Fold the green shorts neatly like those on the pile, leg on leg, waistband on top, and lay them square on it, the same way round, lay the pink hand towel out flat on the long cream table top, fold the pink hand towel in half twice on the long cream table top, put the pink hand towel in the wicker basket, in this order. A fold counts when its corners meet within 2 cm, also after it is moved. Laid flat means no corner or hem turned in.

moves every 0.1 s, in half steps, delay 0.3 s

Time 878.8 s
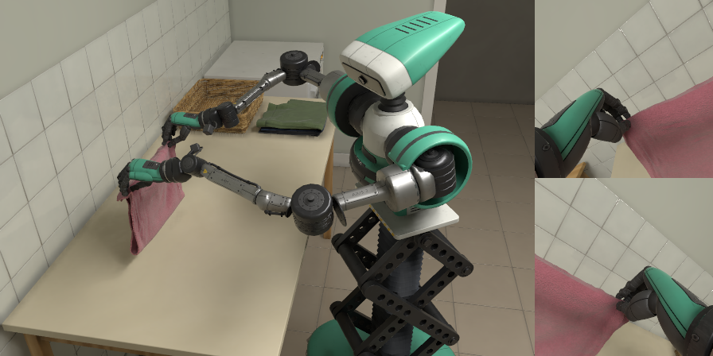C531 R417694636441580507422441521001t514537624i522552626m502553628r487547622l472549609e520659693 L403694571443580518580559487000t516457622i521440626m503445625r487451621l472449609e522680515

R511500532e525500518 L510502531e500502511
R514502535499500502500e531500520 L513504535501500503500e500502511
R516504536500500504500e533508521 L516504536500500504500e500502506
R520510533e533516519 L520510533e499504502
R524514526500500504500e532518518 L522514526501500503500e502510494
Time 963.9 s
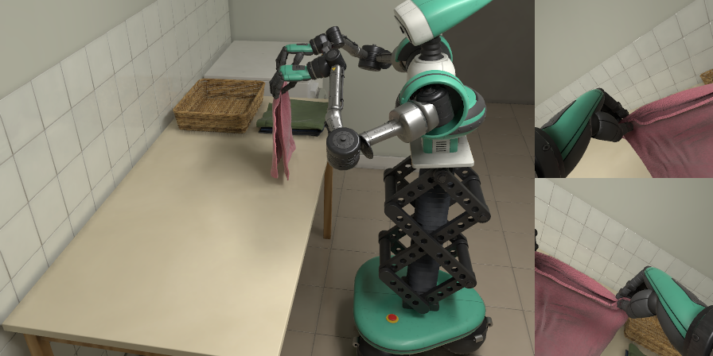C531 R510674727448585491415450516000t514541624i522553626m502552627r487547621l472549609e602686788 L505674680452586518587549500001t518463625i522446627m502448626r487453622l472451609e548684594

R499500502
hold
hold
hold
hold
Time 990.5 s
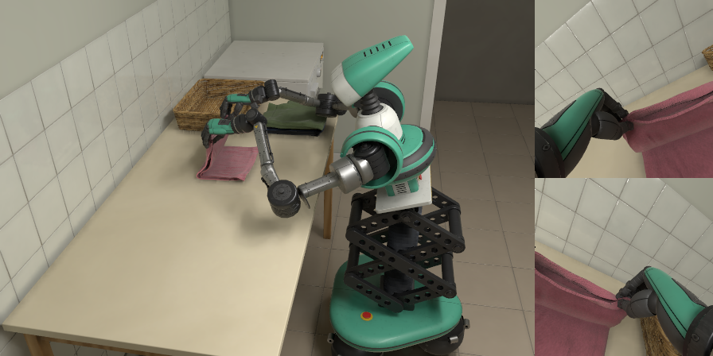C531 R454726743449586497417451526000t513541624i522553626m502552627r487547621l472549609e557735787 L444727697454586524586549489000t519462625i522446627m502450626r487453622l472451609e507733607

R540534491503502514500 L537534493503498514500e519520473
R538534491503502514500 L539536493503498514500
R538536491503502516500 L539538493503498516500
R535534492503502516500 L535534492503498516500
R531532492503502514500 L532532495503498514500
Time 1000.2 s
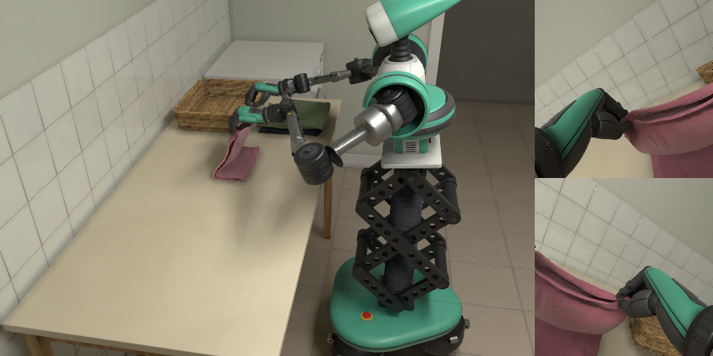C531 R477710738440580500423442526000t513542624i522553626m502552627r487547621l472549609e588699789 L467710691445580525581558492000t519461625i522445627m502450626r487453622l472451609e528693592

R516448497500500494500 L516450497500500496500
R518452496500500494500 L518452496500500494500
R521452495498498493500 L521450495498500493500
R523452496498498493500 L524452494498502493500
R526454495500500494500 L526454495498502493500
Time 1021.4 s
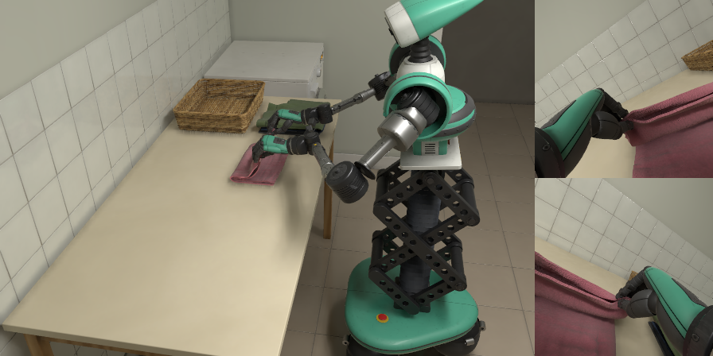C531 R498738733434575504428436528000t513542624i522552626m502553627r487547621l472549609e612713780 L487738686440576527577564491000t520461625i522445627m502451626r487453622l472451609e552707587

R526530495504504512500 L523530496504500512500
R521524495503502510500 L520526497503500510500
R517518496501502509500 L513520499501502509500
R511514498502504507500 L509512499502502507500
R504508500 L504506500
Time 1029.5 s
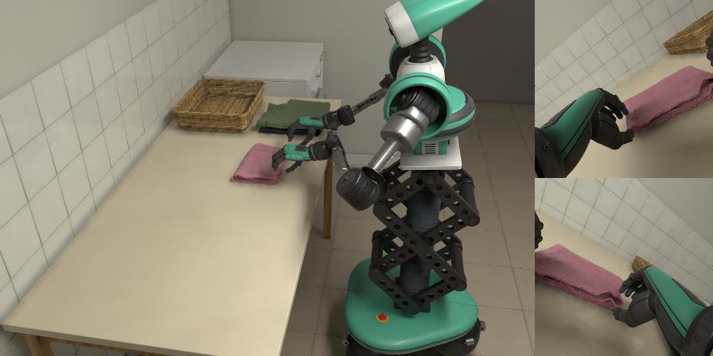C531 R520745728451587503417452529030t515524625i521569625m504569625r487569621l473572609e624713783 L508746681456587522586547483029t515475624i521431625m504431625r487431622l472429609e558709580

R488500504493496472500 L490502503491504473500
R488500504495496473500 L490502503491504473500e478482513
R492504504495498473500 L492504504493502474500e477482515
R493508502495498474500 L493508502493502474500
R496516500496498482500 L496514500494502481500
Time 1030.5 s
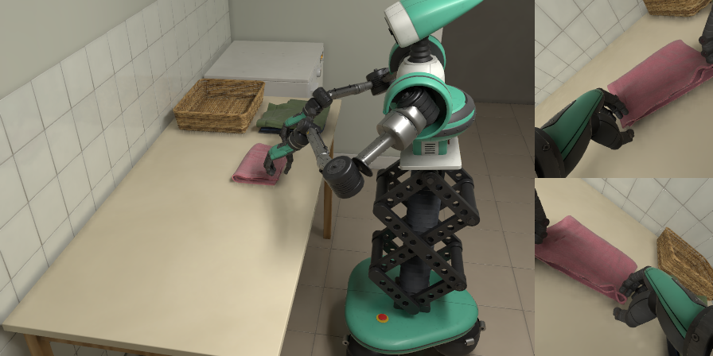C531 R517750730495600493404497526030t515524625i521569625m504569625r487569621l473572609e609709782 L505750682500600509597503475029t515475624i521431625m504431625r487431622l472429609e549703587

L500504500
hold
hold
hold
R500500500
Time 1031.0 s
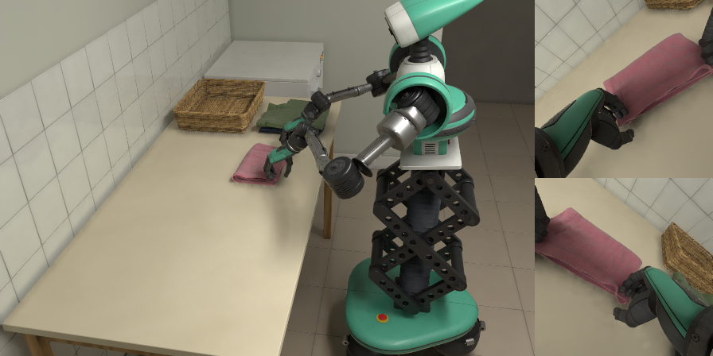C531 R517754730497600492404500526030t515524625i521569625m504569625r487569621l473572609e610710781 L505754682502600508597500475029t515475624i521431625m504431625r487431622l472429609e549704588

R500504500 L500502500
R500506500 L500504500
R500506500 L500506500
R500504500 L500506500
R501504498 L500506500
R501506498 L500506500
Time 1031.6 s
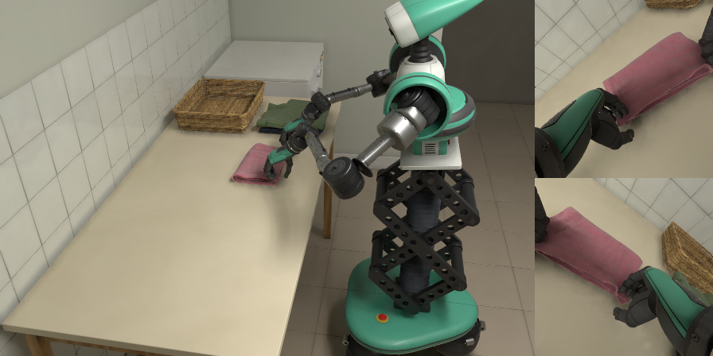C531 R517754730497600492404500526030t515524625i521569625m504569625r487569621l473572609e610711781 L505754682502600508597500475029t515475624i521431625m504431625r487431622l472429609e549704588

L500506500
L500506500
R500502500 L500506500
R500504500
L502504501i501500501
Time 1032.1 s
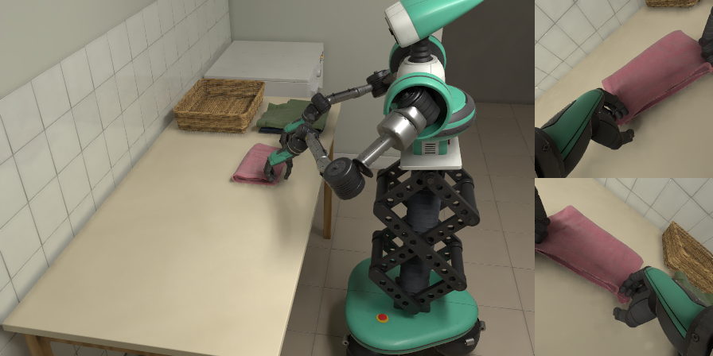C531 R517755729497600492404499526030t515524625i521569625m504569625r487569621l473572609e610711781 L505756682502600508597500475029t515475624i521431625m504431625r487431622l472429609e550704588

R500504500
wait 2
R500500500 L500502500m499499501
R500496500499500497500i501500500 L500498500
R500490500 L500492500501502498500
R498486499 L500488500
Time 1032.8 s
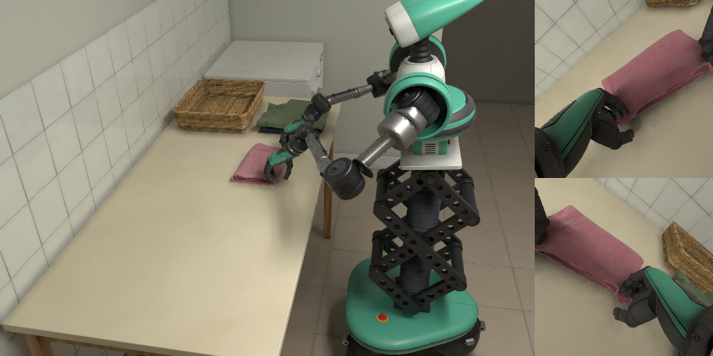C531 R517756729497600492404499526029t515524625i521569625m504569625r487569621l473572609e610711781 L505756682501600508597501475029t515475624i521432626m504431625r487431622l472429609e550705588

R498480499 L500482500
R498476499501500498500 L500478500501500498500i500499499
R496476500i499500500 L496478500i500500499
R489480500498500499500 L490480503501500498500m501500499
R487486501 L488486504
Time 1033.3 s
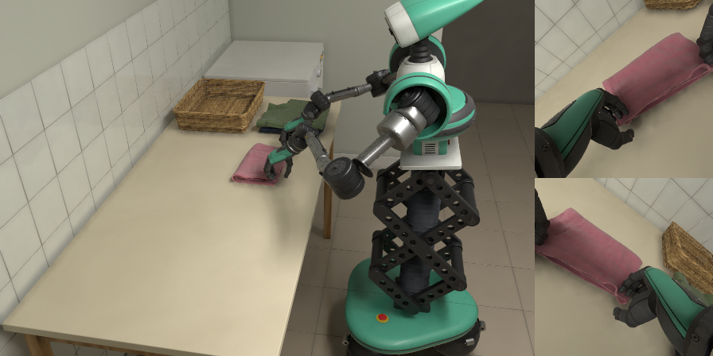C531 R517753729498600491404500526030t515524625i522569625m504569625r487569621l473572609e609710781 L505754682502600509596500474029t515475624i522431626m503431626r487431622l472429609e549704587

R485492501497500501500 L488490504
R487496500 L490494503502500501500
R491498501 L492496504
hold
hold
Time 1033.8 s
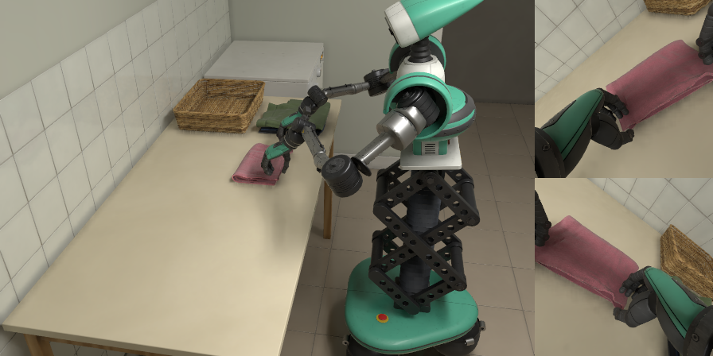C531 R514748729499599490404501526030t515524625i521569625m504569625r487569621l473572609e607710780 L503749683504600509596499474029t515475624i522431625m504431625r487431622l472429609e548702588

hold
hold
hold
R503500499
hold
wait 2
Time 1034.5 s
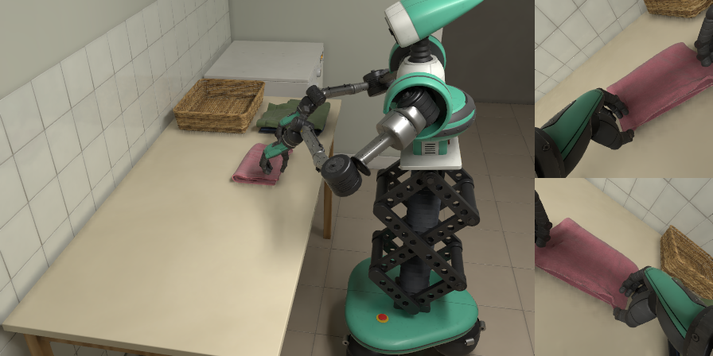C531 R513748729498599490404501526030t515524625i521569625m504569625r487569621l473572609e606710780 L502749683503599510596499474029t515475624i522431625m504431625r487431622l472429609e548702589

Rt500495500i500506500m500506500r500506500l500505500 L501500498t500507500i499493500m500494500r500493500l500494500
R503500499t500489500i500511500m500511500r500511500l500510500 Lt500512500i499488500m500488500r501488500l501490500
R504500500t500489500i500511500m500511500r500511500 L503500497t500511500i500489500r500488500l501490500
R506502500i500507500l500507500 L506500496l500493500
R507502498499498502500 L507502494
R508502496 L507502494
L505502493
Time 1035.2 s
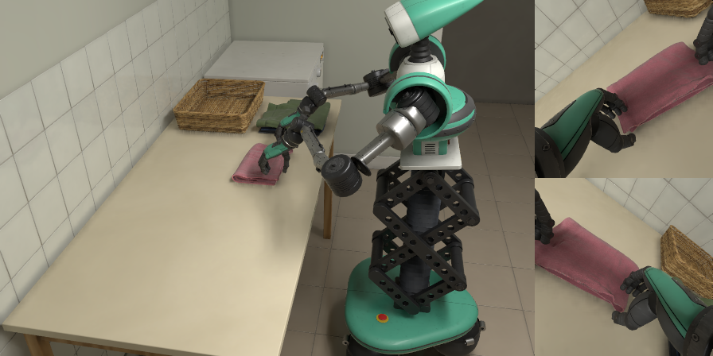C531 R514748729498599490404501526048t515516625i521578625m504579625r487579622l473580610e606710780 L502749683503599510596499474049t515485624i521421625m504421625r488421622l473419610e548702588

R505500498 L504502495
L503500497502500501500
R503502499 L503500497
hold
hold
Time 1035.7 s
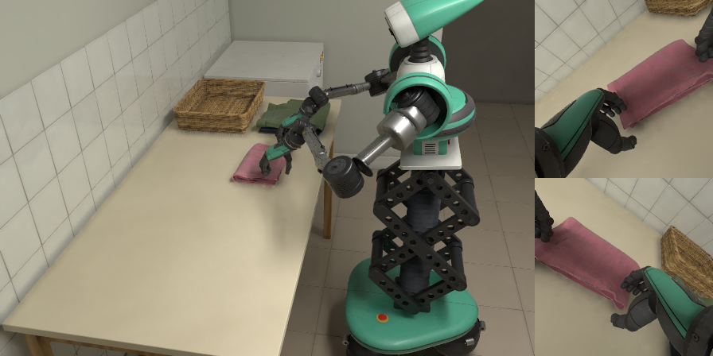C531 R516749729498599490403500525053t515513625i521581625m504581625r487581622l473584610e608710781 L504750682503599510597499474054t515487624i521419625m504419625r487418622l472416610e549702586

hold
R501498503 L500500500499500504500
R502498505503500499500 L499500502500500506500
R504500508504500495500 L501500503501500509500
R503502510504500495500 L499500502501498513500
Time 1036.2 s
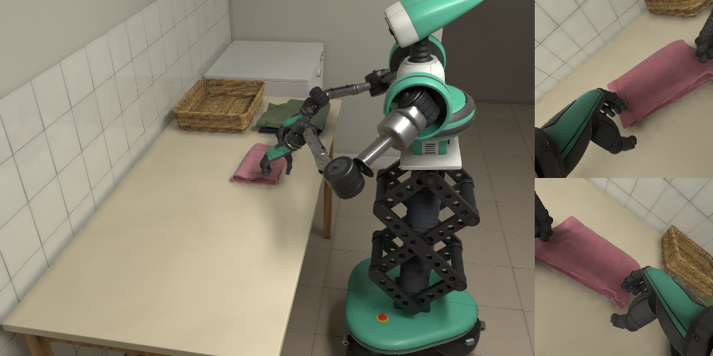C531 R516749729498599490403500525053t515513625i521581625m504581625r487581622l473584610e608710781 L504750681503599511597500474054t515487624i521419625m504419625r487418622l472416610e549702586

R502504511505500493500 L499500502501498520500
R503504514505500491500 L497502503502498522500
R504506512505500491500 L497504503502498522500
R503508510505500493500 L497504501502498522500e505506498
R502510507504500495500 L496504500502500522500
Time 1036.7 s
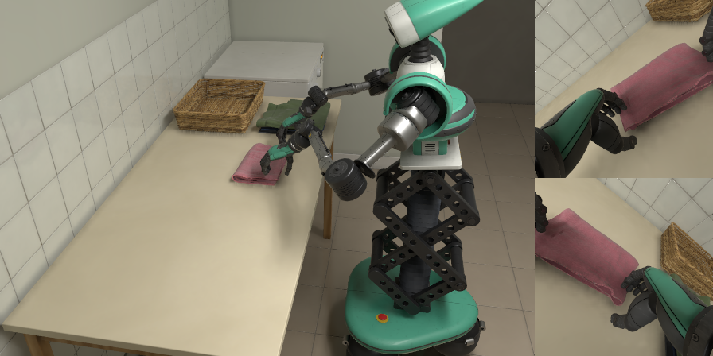C531 R517750731502600493403504526053t515513625i521581625m504581625r487581622l473584610e607709781 L503750682490599511596513475054t515487624i521419625m504419625r487418622l472416610e551704585

R502512507502500494500 L493504502502500522500
R502512505501500496500 L493506502504498518500
R500512504503500497500 L493504502503498516500
R501510503 L496504500501500513500
R499506502 L498502499501500509500
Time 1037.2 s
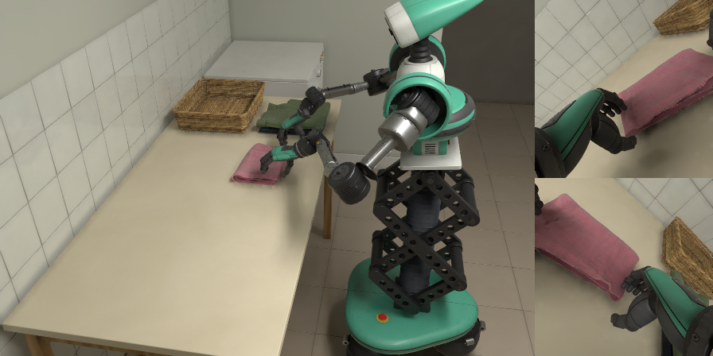C531 R518753734508600496404509526053t515513625i521581625m504581625r487581622l473584610e606709781 L501751682470594514592533477054t515487624i521419625m504419625r487418622l472416610e553706585

L498502499
R502502501
hold
hold
hold
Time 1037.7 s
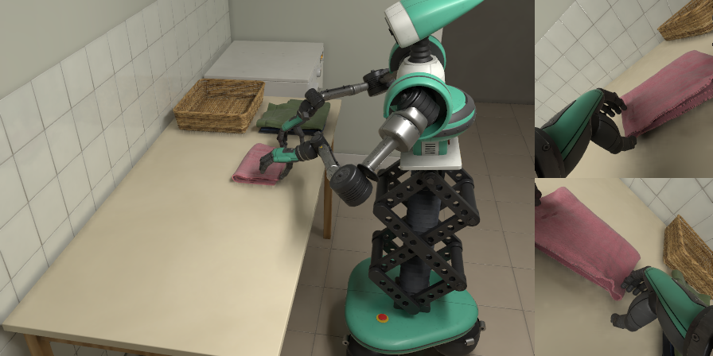C531 R518754734509600498404509526053t515513625i521581625m504581625r487581622l473584610e606710780 L500752682462591515589540478054t515487624i521419625m504419625r487418622l472416610e554708585

hold
R500502500
R500504500
hold
Ri500501500
R502502501
R502504501
hold
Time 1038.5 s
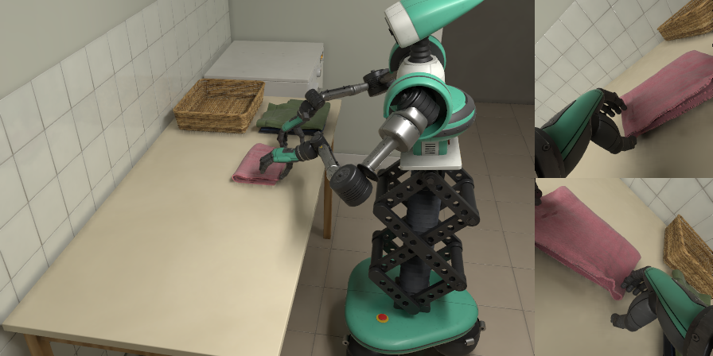C531 R518755734509600498404509526054t515513625i521581625m504581625r487581622l473584610e606710780 L500752683462591515589540478054t515487624i521419625m504419625r487418622l472416610e554708585

hold
hold
hold
R500504500
hold
hold
Ri500500501
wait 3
L498502499502500501500
Ri500501500 L496502500
L494504500
Ri500501499 L494504500
L494506500
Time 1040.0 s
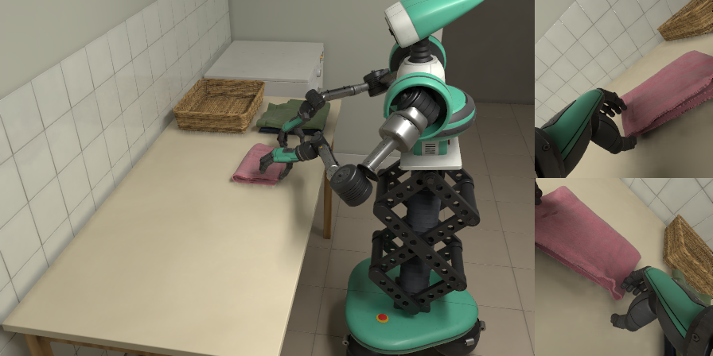C531 R518755734509600498404509526054t515512625i521581626m504581625r487581622l473584610e606710780 L500752682462591515589541478054t515487624i521419625m504419625r487418622l472416610e554709585

L494504500
L496504500
L496502500
L497502501
hold
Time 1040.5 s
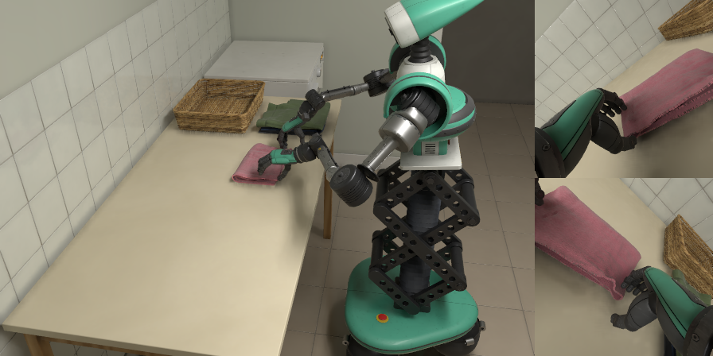C531 R518755734509600498404509526054t515512625i521581625m504581625r487581622l473584610e606710780 L498753682462591515589541478054t515487624i521419625m504419625r487418622l472416610e554709585

R502504501
Ri500501501
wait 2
R500504500
L498502499
hold
Ri501500500 L497502501
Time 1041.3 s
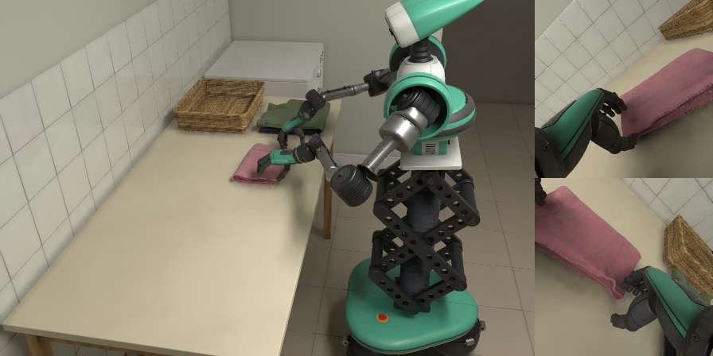C531 R518755734509600498404509526054t515512625i521582626m504581625r487581622l473584610e607710780 L497754683462591515589541478054t515487624i521419625m504419625r487418622l472416610e554709585

L497502501
L499502502
L500502500
Ri500501500 L500502500
L498502499
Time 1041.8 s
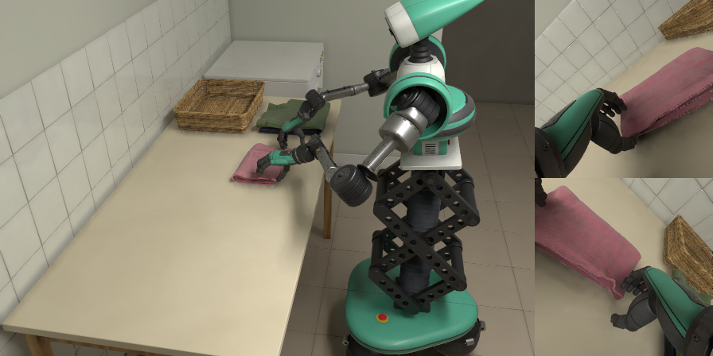C531 R518755734509600498404509526054t515512625i521581626m504581625r487581622l473584610e606710780 L497754683462591515589541478054t515487624i521419625m504419625r487418622l472416610e554709585

hold
L499502502
Ri500501500
L500500500
hold
hold
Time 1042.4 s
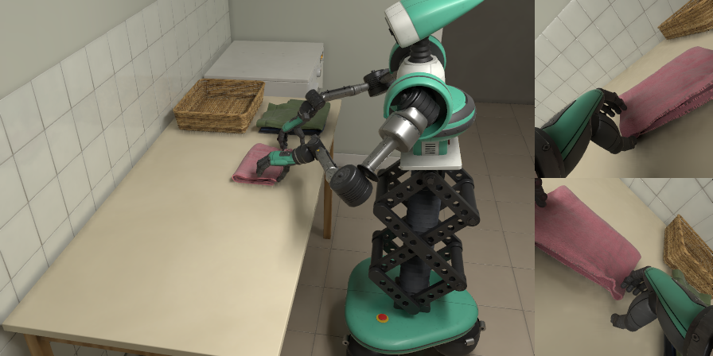C531 R518755734509600498404509526054t515512625i521581625m504581625r487581622l473584610e606710780 L497755683462591515589541478054t515487624i521419625m504419625r487418622l472416610e554709586

L500502500
hold
Ri499501500 L500504500
hold
L500504500
hold
Lt501501500
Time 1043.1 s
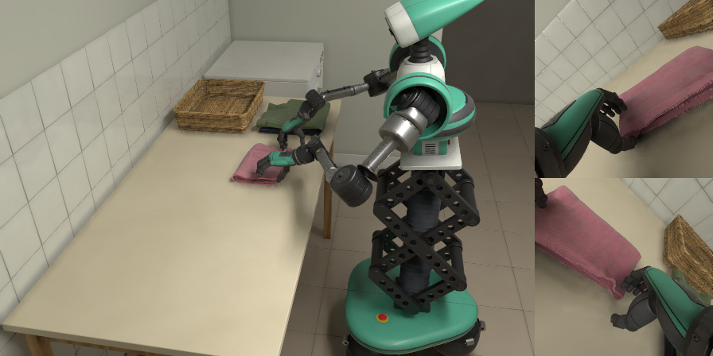C531 R518755734509600498404509526054t515512625i521581625m504581625r487581622l473584610e606710780 L497755683462591515589541478054t515487624i521419625m504419625r487418622l472416610e555709586

Ri500500501 L498504499
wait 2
L499502502
Ri501500500
Lt500502500
hold
L498502499
L499502497
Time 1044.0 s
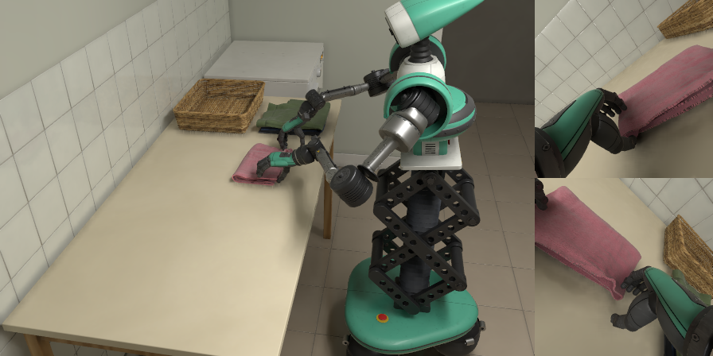C531 R518755734509600498404509526054t515512625i521581626m504581625r487581622l473584610e606710780 L497756683462591515589541478053t515487624i521419625m504419625r487418622l472416610e555710586

Ri500501499 L498502493t501503501
L498502493
L498504493
L499504491t498503500
L497504490
L496502492t496504500
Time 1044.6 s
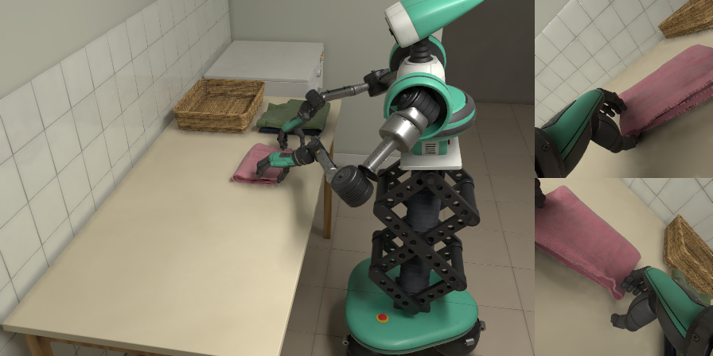C531 R518755734509600498404509526054t515512625i521582625m504581625r487581622l473584610e606710780 L497756682462591516589541478053t517487625i521419625m504419625r487418622l472416610e555709585

Ri500500501 L499502491
L499502491t495504500
L498504493
L496504492
L497504490
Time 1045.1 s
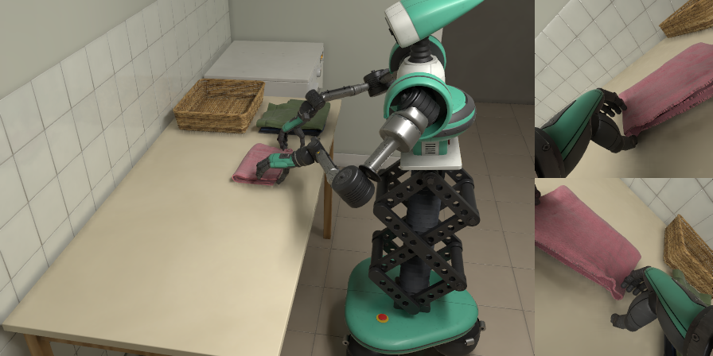C531 R518755734509600498404509526054t515512625i521581625m504581625r487581622l473584610e606710780 L497756680462591516589541478054t516487625i521419625m504419625r487418622l472416610e556709583

Ri499500500 Lt497503499
L499502497
hold
Lt498503500
hold
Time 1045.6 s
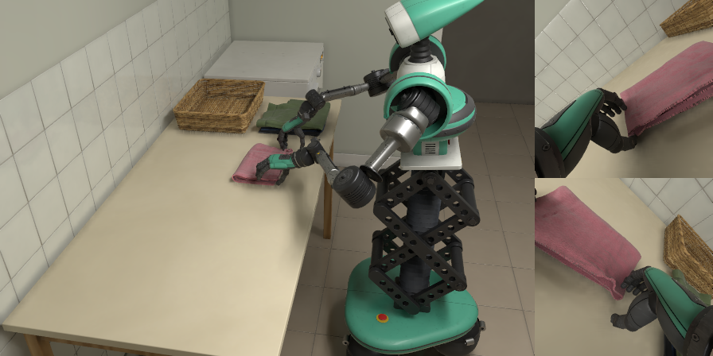C531 R518755734509600498404509526054t515512625i521581625m504581625r487581622l473584610e606710780 L496756678462591516589541478054t515488624i521419625m504419625r487418622l472416610e556708582

Ri500501500
L500500500
L500498500499500497500t499502500
L500498500498500493500t500502500
L500494500497498490500
Ri501501501 L502490501494498487500t502499500
L503486503493498480500t502498500
L503486503492498476500
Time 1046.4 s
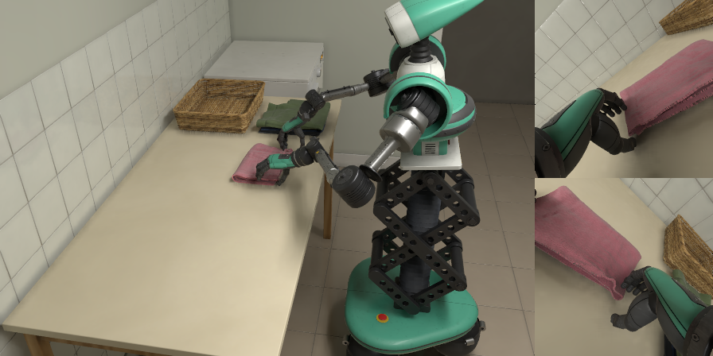C531 R518755734509600498404509526054t515512625i521581625m504581625r487581622l473584610e606710780 L497755678465593514590537478056t513490624i521419625m504419625r487418622l472416610e556708582

Ri500501500 L501484503491496473500
L500486504489496472500
L500488506489496472500
L500488506489498472500
L499488508494500483500
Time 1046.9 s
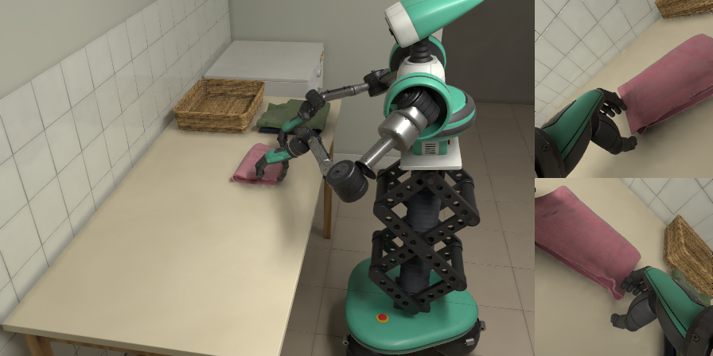C531 R518755734509600498404509526054t515512625i521581626m504581625r487581622l473584610e606710780 L498752678487599505597514479055t515488624i521419625m504419625r487418622l472416610e550705587

L498490510e489490513
L500492513
Ri500501500 L501494515
Ri500501499 L499498515
L495502513
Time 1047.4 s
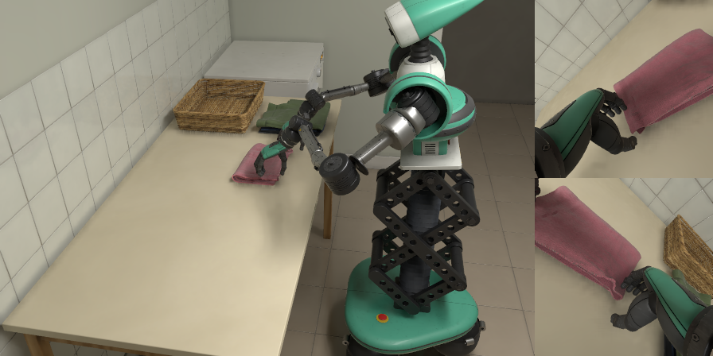C531 R518755734509600498404509526054t515512625i521581626m504581625r487581622l473584610e606710780 L499749680500600500598500479055t515488624i521419625m504419625r487418622l472416610e547703591

L490506509
Ri500501500 L488508504
L487506501
Ri500501501 L487506501
L489506502
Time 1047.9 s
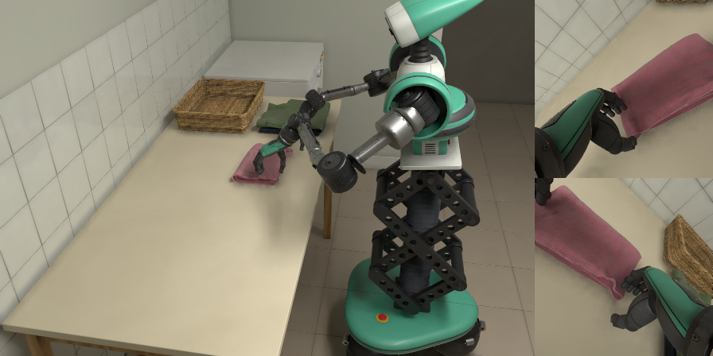C531 R518755734509600498404509526054t515512625i521581625m504581625r487581622l473584610e606710780 L497750684500600500598500479055t515488624i521419625m504419625r487418622l472416610e546703594

L489504502
L490502503
hold
L498502499
hold
